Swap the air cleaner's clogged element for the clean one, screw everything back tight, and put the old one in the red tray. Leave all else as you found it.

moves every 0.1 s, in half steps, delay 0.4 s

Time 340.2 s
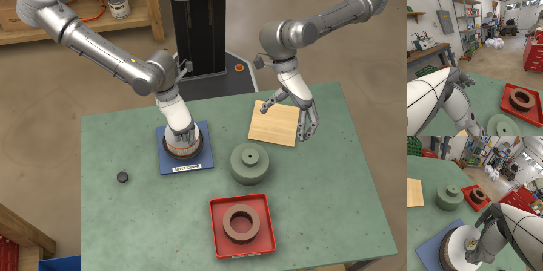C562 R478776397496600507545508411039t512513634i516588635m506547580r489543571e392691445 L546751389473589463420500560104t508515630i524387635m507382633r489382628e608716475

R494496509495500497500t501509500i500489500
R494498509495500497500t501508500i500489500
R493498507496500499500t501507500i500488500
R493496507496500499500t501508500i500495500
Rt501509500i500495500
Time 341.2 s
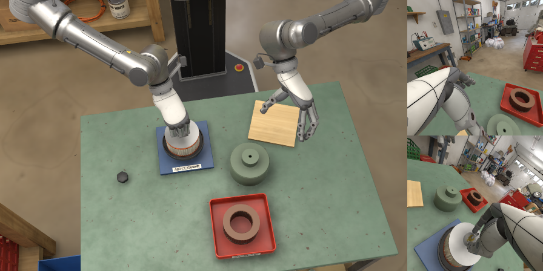C562 R475776399500600500546500411010t515531634i517568636m506547580r489543571e387690448 L546751389473589463420500560104t508515630i524387635m507382633r489382628e608716475

Rt500506498i500496499m500500498r500500498
Rt500501500i500502500m500499500r501500500
Rm500500501r500499501
Ri499505501
hold
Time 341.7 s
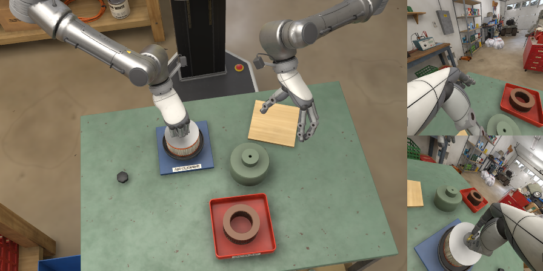C562 R475776399500600500546500411004t516535634i517564635m507547580r489544571e387690448 L546751389473589463420500560104t508515630i524387635m507382633r489382628e608716475

R500498502500502500500i500501500
R500500502500532500500
R501498504500574500500
R503496504500600502500
R502496502498608502500e602490461
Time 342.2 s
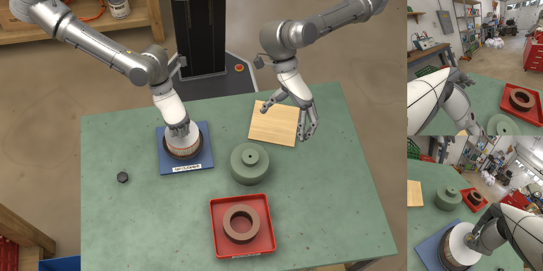C562 R475776399500600500545500411006t516535634i517567635m507547580r489543571e387690448 L546751389473589463420500560104t508515630i524387635m507382633r489382628e608716475

R502498502498610502500i499499501
R502498502498612502500
R500498502501612504500
R500498502501610504500i499498500
R500498502501594504500t501503499i500498499
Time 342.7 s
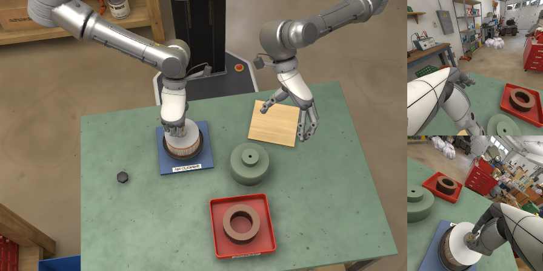C562 R475776399501600501474501403007t516534635i517567635m507547580r489543571e401688443 L546751389473589463420500560104t508515630i524387635m507382633r489382628e608716475

R501498504500574502500
R501498504500562500500e543518491
R500498502500560500500t501504499e546506495
R500498502500560502500e547498499
R500498502500558502500t501505499e540504498
